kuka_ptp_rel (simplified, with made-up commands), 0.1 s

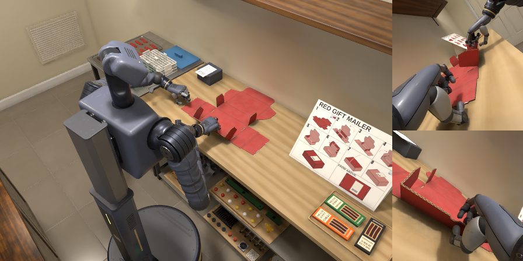R joints 3 12 -44 118 -41 -70 54, 484 -65 838, 48 -5 -87, 87 -9 49, 8, tips 17 31 106, 18 63 108, 6 43 74, -10 40 66, -22 39 59. L joints 49 43 -64 59 144 -66 -101, 566 194 824, 7 -55 -83, -10 82 -56, 29, tips 16 -17 107, 16 -78 107, 6 -44 74, -9 -40 66, -21 -39 59. Torso joints 688. Base. Camera -437 -774 1975, 53 48 -70, 63 -77 -5

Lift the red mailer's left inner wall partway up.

R: GRIP(6.3)
R: SET_thumb({thumb_x 0.0, thumb_y 2.0, thumb_z 0.0})
R: SET_index({index_x 0.4, index_y -1.8, index_z -0.1})
L: GRIP(29.1)
